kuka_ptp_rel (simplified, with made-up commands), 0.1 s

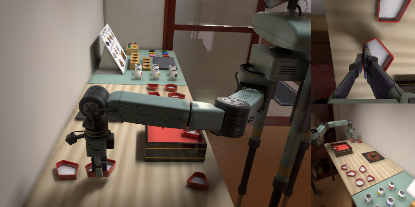R joints -64 100 89 69 76 94 -8, 775 283 70, 1 -9 -100, 5 -99 10, 2. Torso joints 578. Base. Camera 650 952 621, -5 -90 -43, -100 3 4

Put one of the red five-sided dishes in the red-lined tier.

PTP_REL {A1 -2.70, A2 1.03, A3 -1.69, A4 5.26, A5 -1.21, A6 0.92, A7 1.73}
GRIP(0.0)
